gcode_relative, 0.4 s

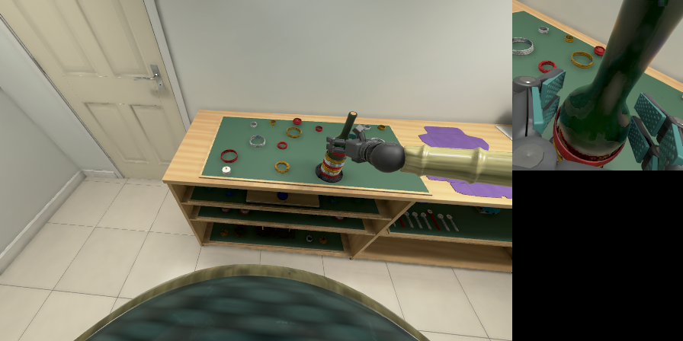R 759 -272 188, 85 27 -46, 30 -95 0, 83. Base. Camera 129 6 687, 67 6 -74, 8 -100 0

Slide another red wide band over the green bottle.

G91 G1 X0.1 Y-0.7 Z-25.9 A0.0 B0.0 C0.0 S103.6
